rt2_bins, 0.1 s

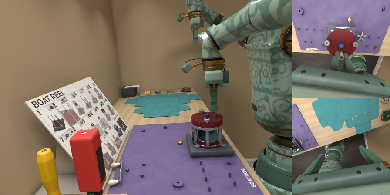R 391 -238 371, 0 0 -100, 0 -100 0, 110. L 364 265 158, 0 -1 -100, -7 -100 1, 15. Base. Camera 446 907 358, 21 -95 -24, -98 -19 -10

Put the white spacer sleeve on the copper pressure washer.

0 128 128 128 128 128 128 0 128 128 123 128 128 128 237 128 128 128
